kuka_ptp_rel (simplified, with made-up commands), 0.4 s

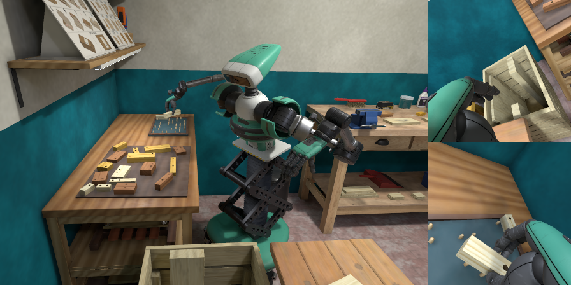R joints 80 144 -83 117 71 -53 60, 189 -685 100, 0 0 -100, 29 -96 0, 22, tips 16 29 124, 24 65 125, 7 65 125, -10 43 56, -22 42 51. L joints 138 128 -87 120 103 -94 -21, 294 494 200, 1 0 -100, -95 31 -2, 96, tips 15 12 123, 21 -106 124, 4 -106 125, -13 -107 122, -28 -104 102. Torso joints 170. Base. Camera 1024 1011 649, -54 -75 -38, -82 57 3

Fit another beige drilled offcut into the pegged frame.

R: PTP_REL {A1 -3.83, A2 -6.34, A3 -0.51, A4 -13.58, A5 -1.37, A6 -11.62, A7 20.61}
R: GRIP(7.1)
